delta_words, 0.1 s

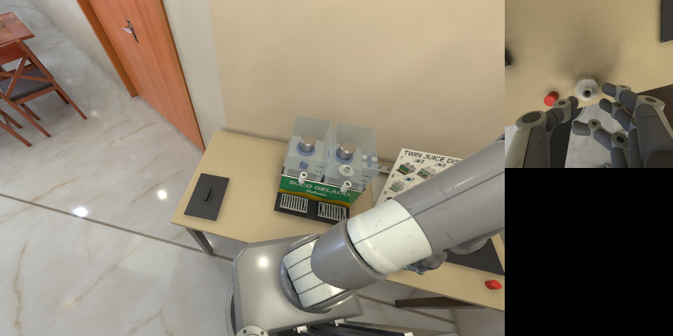R 551 820 159, 5 100 -3, 85 -6 -53, 36, tips 0 -31 175, 30 31 178, 0 29 178, -30 -16 152. Base. Camera 921, 0 82 57, 100 0 0

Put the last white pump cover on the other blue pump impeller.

R down 5t500500500i500500500m500500500r500500500 B500500500
